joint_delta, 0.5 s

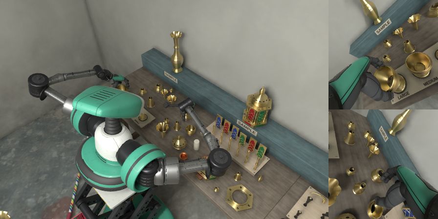R joints 92 39 -80 113 65 -66 36, 501 1 112, 0 0 -100, 76 65 0, 48, tips 16 15 125, 23 78 125, 6 78 125, -10 40 66, -21 39 60. L joints 63 125 -62 130 97 -38 11, 376 440 119, -2 0 -100, -100 3 2, 74, tips 16 -2 124, 24 -91 125, 6 -90 125, -10 -43 56, -22 -42 51. Torso joints 190. Base. Camera -198 -687 1208, 43 53 -73, 73 -68 -7

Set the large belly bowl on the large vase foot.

R500500500500500500500499t500500500i500499500m500500500r500500499l500500500 L492499486504476523512485t500486501i499506500m500507499r500500500l501500500 B500500500
